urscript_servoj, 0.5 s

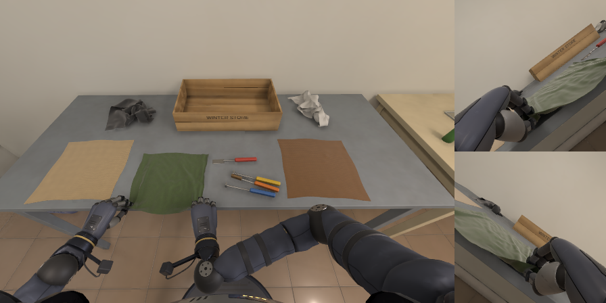R joints 40 7 -111 106 -39 -98 100, 370 99 19, 60 14 -78, 77 13 62, 0, tips 16 47 121, 21 58 125, 4 53 125, -12 51 122, -27 53 109. L joints -48 39 12 118 3 5 35, 374 344 19, 60 -15 -79, -78 14 -61, 0, tips 14 -48 122, 21 -56 126, 4 -53 124, -12 -49 122, -27 -51 110. Torso joints 708. Base. Head 0 50. Camera 127 0 615, 64 0 -77, 0 -100 0
servoj([0.6989, 0.1252, -1.9308, 1.8534, -0.6886, -1.7161, 1.7390]) # right
rq_move(255) # right
set_thumb([0.016, 0.047, 0.121]) # right
set_index([0.021, 0.058, 0.125]) # right
set_middle([0.004, 0.053, 0.125]) # right
set_ring([-0.012, 0.051, 0.122]) # right
set_little([-0.027, 0.053, 0.109]) # right
servoj([-0.8430, 0.6846, 0.2086, 2.0559, 0.0494, 0.0857, 0.6104]) # left
rq_move(255) # left
set_thumb([0.014, -0.048, 0.122]) # left
set_index([0.021, -0.056, 0.126]) # left
set_middle([0.004, -0.053, 0.124]) # left
set_ring([-0.012, -0.049, 0.122]) # left
set_little([-0.027, -0.051, 0.110]) # left
set_torso([0.708])
set_base([0.000, 0.000, 0.0000])
set_head([0.0011, 0.8728])

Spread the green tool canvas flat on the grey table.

set_thumb([0.018, 0.064, 0.112]) # right
set_index([0.020, 0.042, 0.119]) # right
set_middle([0.004, 0.048, 0.122]) # right
set_thumb([0.018, -0.063, 0.114]) # left
set_index([0.020, -0.041, 0.120]) # left
set_middle([0.005, -0.048, 0.122]) # left
set_base([0.000, 0.000, -0.0002])
